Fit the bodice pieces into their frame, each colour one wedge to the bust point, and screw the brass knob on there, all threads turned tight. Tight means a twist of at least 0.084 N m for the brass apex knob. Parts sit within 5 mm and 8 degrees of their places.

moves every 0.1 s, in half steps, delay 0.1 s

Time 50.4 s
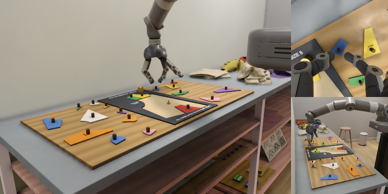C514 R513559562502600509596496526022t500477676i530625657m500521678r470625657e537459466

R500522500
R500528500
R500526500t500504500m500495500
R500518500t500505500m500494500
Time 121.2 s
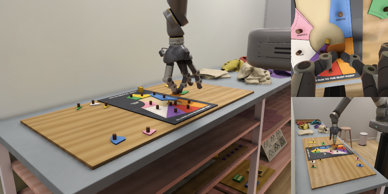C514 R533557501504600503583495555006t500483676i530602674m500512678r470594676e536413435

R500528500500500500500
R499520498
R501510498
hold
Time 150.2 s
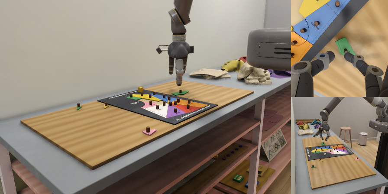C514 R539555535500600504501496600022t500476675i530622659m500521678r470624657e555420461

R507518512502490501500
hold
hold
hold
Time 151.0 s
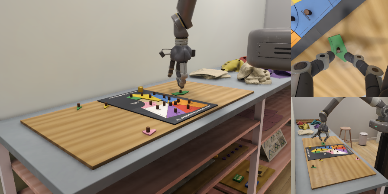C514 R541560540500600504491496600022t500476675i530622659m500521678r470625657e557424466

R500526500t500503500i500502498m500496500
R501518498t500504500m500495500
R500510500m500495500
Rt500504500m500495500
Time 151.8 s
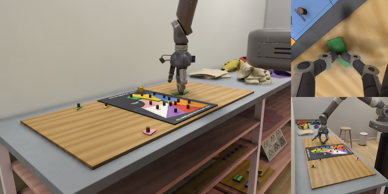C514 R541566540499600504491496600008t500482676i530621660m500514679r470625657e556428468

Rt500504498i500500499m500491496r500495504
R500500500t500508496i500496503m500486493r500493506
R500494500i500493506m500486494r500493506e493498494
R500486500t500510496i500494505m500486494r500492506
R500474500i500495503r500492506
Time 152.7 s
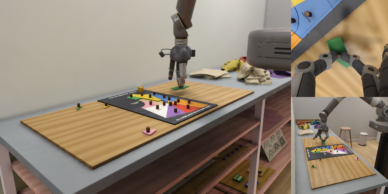C514 R540558539499600504495496600006t500483675i530608671m500512678r470610669e555423464

R434472454498556499500r500492505
R420482446498566499500i500499501
R415490442501570498500
R417500443501572498500
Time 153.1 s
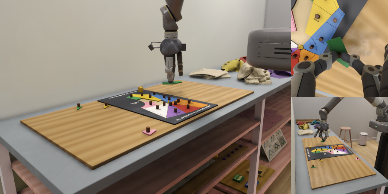C514 R527551530501600504533496594006t500483675i530608670m500512678r470601674e545420453

R417506443500572500500
R420514446500568500500
R427520450500562500500
R448528462500544500500
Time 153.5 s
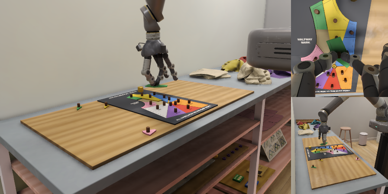C514 R506553515504600503581496558006t500483675i530606672m500512678r470599675e528426437

R469534478500526500500
R488536492500512500500
R497532497
R500526500499500502500
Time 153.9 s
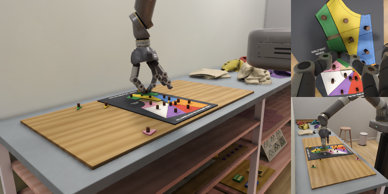C514 R500559511505600502590495542006t500483675i530606672m500512678r470599675e524432435

R500522500
hold
R502502501
R502500501
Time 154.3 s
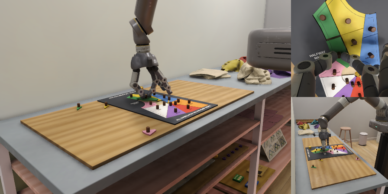C514 R500564511504600502591496542006t500483675i530606672m500512678r470599675e523434436

hold
hold
R501502498500502500500
hold
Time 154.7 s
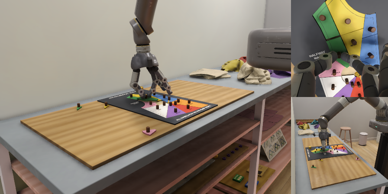C514 R500564511504600502591496542006t500483675i530606672m500512678r470599675e523434436

R500506500
R500510500
R499508502
R498504501t500507497m500490496r500500499
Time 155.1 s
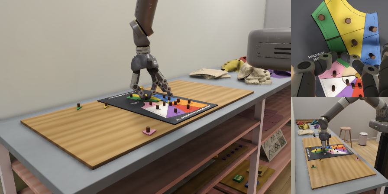C514 R500566511504600502591496542006t500483675i530606672m500512678r470599675e523435437

Rt500502499i500501500m500496499r500500499
R498502499t500499500m500501500r500501500
Rt500498500m500502500r500501500
R500498500t500497500i500501500m500503500
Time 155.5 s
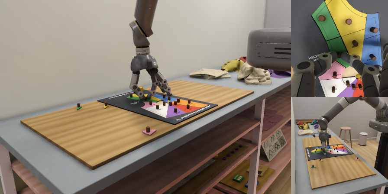C514 R500566511504600502591496542008t500482676i530605672m500514678r470600674e523436437

R500494500t500495500i500498501m500504500
R500494500t500494500i500508494m500506500r500512493
Rt500496500i500512491r500515491
Rr500514491
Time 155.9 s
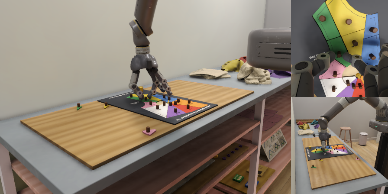C514 R500565511504600502591496542018t500477676i530604673m500519678r470605672e523435437

Ri500511492m500502500r500509494
Ri500513489r500505496
R500496500r500505496
R500480500i500509492r500508493
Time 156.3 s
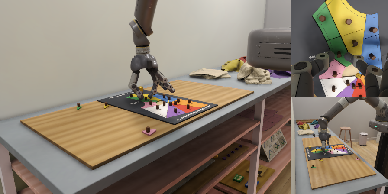C514 R500565511504600502591496542022t500476676i530617664m500521678r470616664e523435437

R498464499i500505496r500508493
R487456494i500505496
R470456489i500505496
R440468476
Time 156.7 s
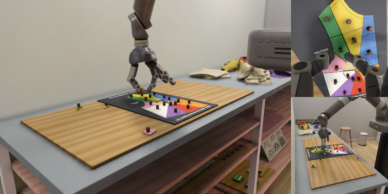C514 R497557510504600502591496541022t500476676i530623659m500521678r470624658e524431434

R414478467
R397490460
R395498459500498500500
R397508460
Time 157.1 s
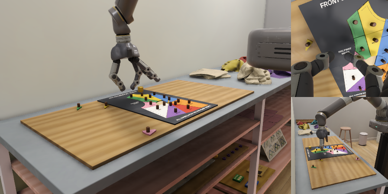C514 R478553503504600502591496542022t500476676i530625657m500521678r470625657e520434428

R407516463
R433526472
R459530484
R483520495
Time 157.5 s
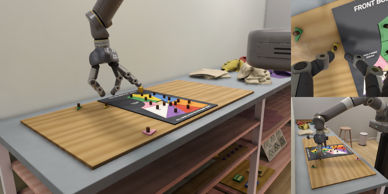C514 R460558496505600502590495542022t500476676i530625657m500521678r470625657e515445426

R496506499
hold
hold
R500510500
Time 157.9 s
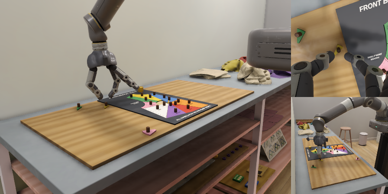C514 R459559495504600502591496542022t500476676i530625657m500521678r470625657e514448426

R500522500
R501528502
R502526501t500504500m500496500
R500520500t500505500m500495500
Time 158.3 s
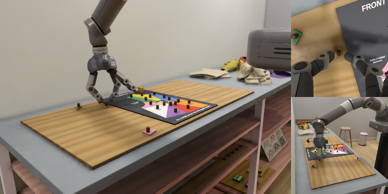C514 R459564495504600502590496542022t500476676i530625657m500521678r470625657e513450427

R500510500m500495500
R500504500t500505500m500495500
Rt500505500m500495500
Rm500495500
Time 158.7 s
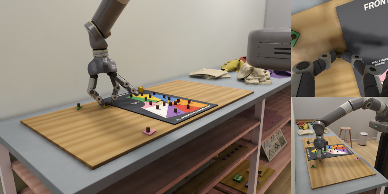C514 R459566495504600502591496542011t500482676i530625657m500516678r470625657e513452427

Rt500502500m500499500
Rt500503499i500498501m500494498r500499501
Rt500506497i500494505m500489495r500494505
Rt500509496i500493506m500484493r500493506
R500494500i500492506m500486493r500493506
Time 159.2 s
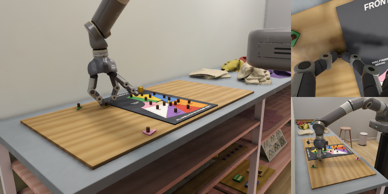C514 R459566495504600502591496542006t500484676i530622659m500513678r470622659e513452427

R500486500t500509497i500492506m500485494r500492506
R500474500i500492506r500492506
R504462501500498500500i500492505r500492506
R516452503500494500500i500492505r500492505e506464487
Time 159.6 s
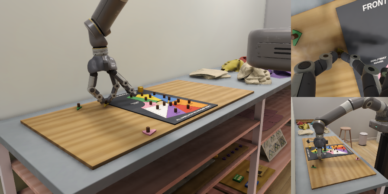C514 R459563495504600502591496542006t500484675i530613666m500513678r470614666e513450427

R534450506500488500500i500492505r500492505
R565458513500476500500t500509496i500492505
R594468519499466498500i500492505r500494504
R612480524499460498500i500492504r500495503
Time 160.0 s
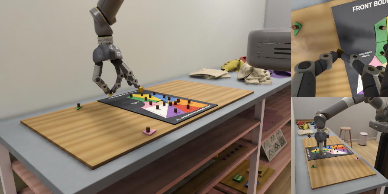C514 R467553497503600503585496552006t500484676i530604672m500513678r470605672e517438424

R618490524500456500500
R622498525500456500500r500499500
R620504524501456498500i500497501
R612514522499458498500r500499500
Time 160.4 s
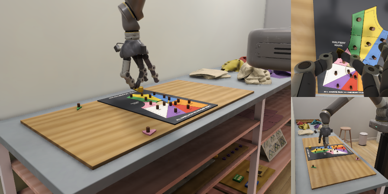C514 R493550502502600504564496577006t500484675i530596676m500513678r470600674e527422429

R602522521499462498500r500497501
R575528515501472498500
R545534509500484500500r500496501
R520536504500494500500
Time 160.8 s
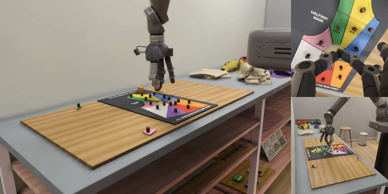C514 R515555506501600504539496592005t500484675i530594676m500513678r470598675e537415438

R506534502
R500528500
R498522499
hold
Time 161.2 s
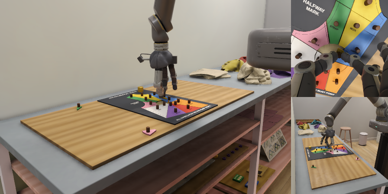C514 R517562507501600504537496593005t500484675i530594676m500513678r470595676e537419442

R500504500
hold
hold
R500500500500498500500
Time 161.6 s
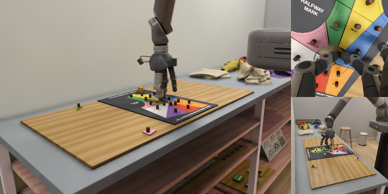C514 R517564507501600504537496593005t500484675i530594676m500513678r470595676e536420443

R501502498
R501506498
R500510500
R499508502500498500500
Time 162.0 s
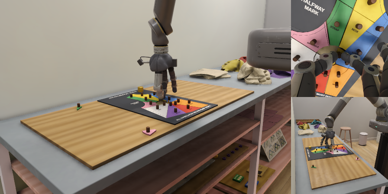C514 R517565507501600504536496593005t500484675i530594676m500513678r470595676e536420443

R501504504t500506498m500489496r500500501
Rt500502499m500496498r500500501
Rt500499500m500501500r500499500
Rt500498500m500502500r500499500
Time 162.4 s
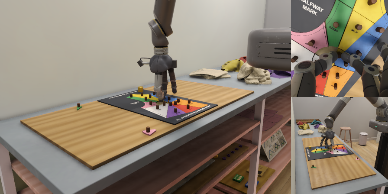C514 R517566507501600504535496593007t500484676i530594676m500514678r470596676e536421444

Rt500497500m500503500
R500496500t500496500m500504500
R500494500t500494500i500514492m500506500r500515492
Ri500520489r500520489
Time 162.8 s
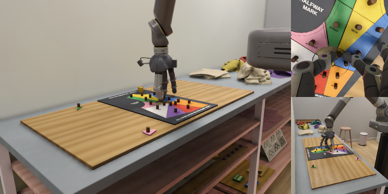C514 R517565507501600504535496593014t500480676i530594676m500517678r470595676e536421444

Rt500497500i500522487
Ri500514490r500515490
Ri500512491r500512491
R500496500r500510492
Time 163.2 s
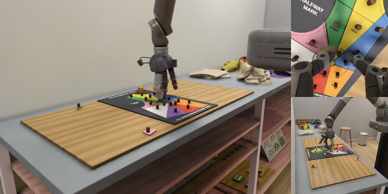C514 R517565507501600504535496593021t500477676i530617663m500521678r470617664e536421444

R500480500i500506495
R498464499
R487456496i500501499
R466458494
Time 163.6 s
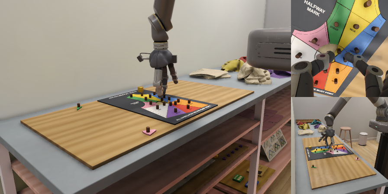C514 R517560507501600504535496593022t500477676i530624658m500522678r470624657e537418442

R434466489501502502500
R405474483503502505500
R387478482502502507500
R383484481502502507500
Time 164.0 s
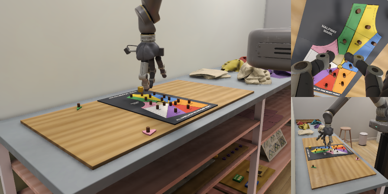C514 R500552504499600506537495593022t500477676i530625657m500522678r470624657e534417436

R381490480502502507500
R381494480504504507500
R381498480504504507500
R381504480504502507500
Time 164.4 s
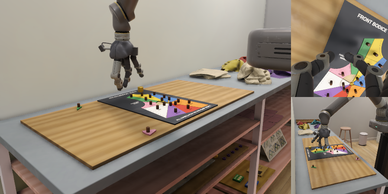C514 R473550500494600508539495592022t500477676i530625657m500522678r470624657e526424430

R381510480504502507500
R381514480504502507500
R387518480504502509500
R399522483502502509500
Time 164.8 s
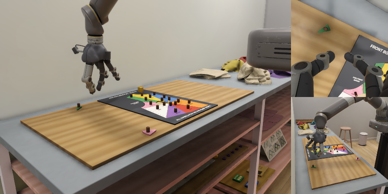C514 R446553495490599510541494591022t500477676i530625657m500522678r470624657e518438427

R426528489502502507500
R456532494
R480520496
R496506501
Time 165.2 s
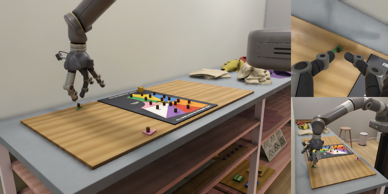C514 R432559493488599512542495590022t500477676i530625657m500522678r470624657e513454428

hold
hold
R499510502
R499522502
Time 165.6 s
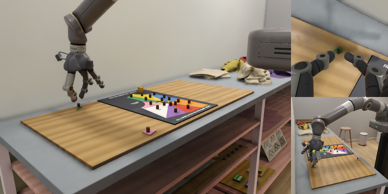C514 R431559493487598512542495590022t500477676i530625657m500522678r470624657e513454428

R499528502
R499526502t500504500m500495500
R502518501t500505500m500494500
R502512501
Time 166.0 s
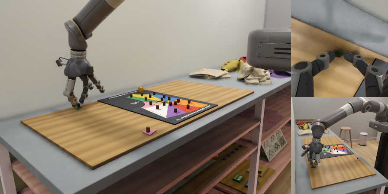C514 R431565493487598512542495590019t500478676i530625657m500520679r470624657e513458429

Rt500505500m500494499
Rt500505500m500494499
Rm500494500
Rt500501499m500497499
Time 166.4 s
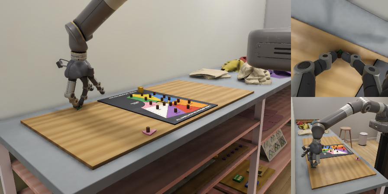C514 R431566493487598512542495590008t500483676i530625657m500514678r470624657e513459429

Rt500504498i500496503m500492496r500497503
Rt500508496i500493506m500487493r500493506
Rt500509496i500493506m500486494
R500494500t500510496i500492506r500492506
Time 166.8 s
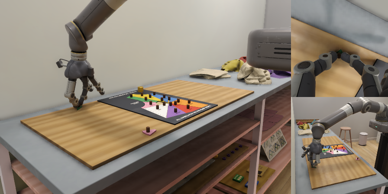C514 R431566493487598512542495590006t500483675i530620661m500512677r470620661e513459429

R500486500i500492506r500492506
R500474500i500492506r500492506
R504464501i500492505r500492505
R516454503500494500500t500509497i500492505r500492505
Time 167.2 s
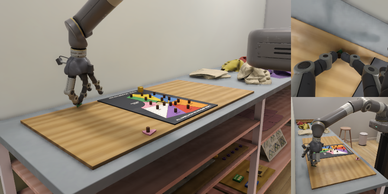C514 R431562493487598512542495590006t500484675i530611668m500513677r470611668e513457429

R534452504500488500500i500492505r500493504e510436488
R564458510500478500500i500492505r500492504
R592466514500468500500
R610474515498462499500r500494503
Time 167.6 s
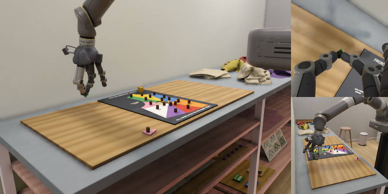C514 R442553495485598510530495595006t500484675i530602673m500513678r470602673e516443427

R618480516499458498500r500494503
R618488516499458498500
R618492516499458498500
R618498517498458499500
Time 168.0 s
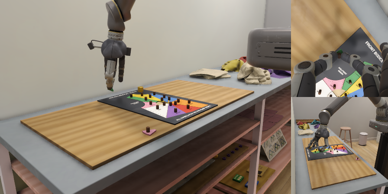C514 R468549498482598505499495600006t500484675i530599675m500513678r470596676e529422434

R618504517498458499500
R618512517499458498500
R616516515499460498500
R610520515500462500500
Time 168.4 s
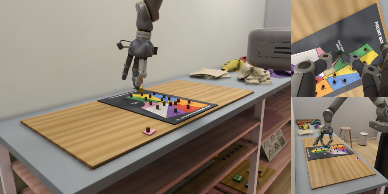C514 R494550501482598499466495594006t500484675i530599675m500513678r470595676e545412445

R600522514500464500500
R574530509499474498500
R542536506499484498500
R518536503
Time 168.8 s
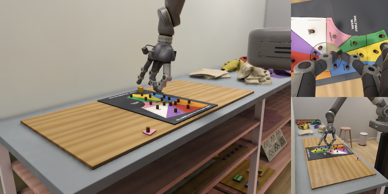C514 R514557504483598495444495583006t500484675i530599675m500513678r470595676e558411456

R506532502500498500500
R502528501
R500522500
R498512499
